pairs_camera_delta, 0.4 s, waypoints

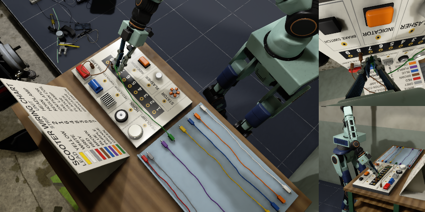R -170 -171 1024, -45 74 50, 73 63 -27, 13. Base. Camera 945, 1 -41 -91

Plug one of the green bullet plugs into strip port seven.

position x=+1 y=+5 z=+14 rotation rx=-0.6 ry=-0.5 rz=+0.2 grip=-13
